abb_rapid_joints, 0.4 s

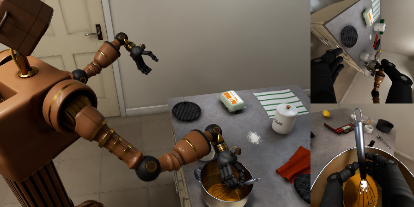R joints 8 57 75 -4 -102 168, 368 -815 170, -38 -78 -49, -92 26 29, 14, tips 0 -16 145, 23 15 146, 0 16 146, -23 16 146. L joints 53 -11 61 45 -91 118, 724 -64 289, 14 -82 -56, 9 -55 83, 95, tips 0 57 145, 23 -56 147, 0 -56 147, -23 -56 147. Torso joints 894. Camera -360 -1019 1193, 58 51 -64, 62 -78 -5
T_ROB_R: MoveAbsJ [7.8,56.6,75.5,-3.8,-101.7,167.5], vmax, fine, tool0;
T_ROB_R: g_MoveTo 14.0;
T_ROB_R: Set_thumb [0.0,-16.2,144.6];
T_ROB_R: Set_index [23.0,15.3,146.5];
T_ROB_R: Set_middle [0.0,15.5,146.3];
T_ROB_R: Set_ring [-23.0,15.6,146.4];
T_ROB_L: MoveAbsJ [52.9,-11.5,60.8,45.3,-91.2,118.4], vmax, fine, tool0;
T_ROB_L: g_MoveTo 95.3;
T_ROB_L: Set_thumb [0.0,57.3,144.9];
T_ROB_L: Set_index [23.0,-55.7,146.9];
T_ROB_L: Set_middle [0.0,-55.6,146.9];
T_ROB_L: Set_ring [-23.0,-55.6,146.9];
Set_torso [893.5];

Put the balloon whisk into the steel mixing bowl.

T_ROB_R: MoveAbsJ [7.8,56.6,75.6,-3.9,-101.8,167.5], vmax, fine, tool0;
T_ROB_R: g_MoveTo 31.8;
T_ROB_R: Set_thumb [0.0,-27.8,144.7];
T_ROB_R: Set_index [23.0,25.9,146.5];
T_ROB_R: Set_middle [0.0,26.0,146.3];
T_ROB_R: Set_ring [-23.0,26.0,146.3];
T_ROB_L: MoveAbsJ [52.7,-11.4,61.2,45.3,-91.3,118.6], vmax, fine, tool0;
T_ROB_L: g_MoveTo 95.0;
T_ROB_L: Set_thumb [0.0,57.7,145.1];
T_ROB_L: Set_index [23.0,-55.7,147.1];
T_ROB_L: Set_middle [0.0,-55.7,147.1];
T_ROB_L: Set_ring [-23.0,-55.7,147.1];
